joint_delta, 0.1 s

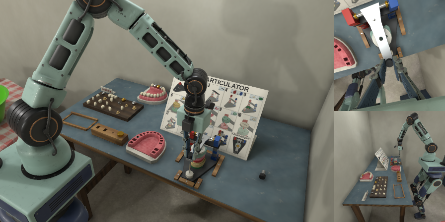R joints 13 35 -42 111 32 46 -69, 342 -334 972, 0 -1 -100, -7 -100 1, 20. Torso joints 416. Base. Camera -273 -560 1586, 73 39 -56, 47 -88 1

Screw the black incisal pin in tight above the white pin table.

R459522444499546520694492
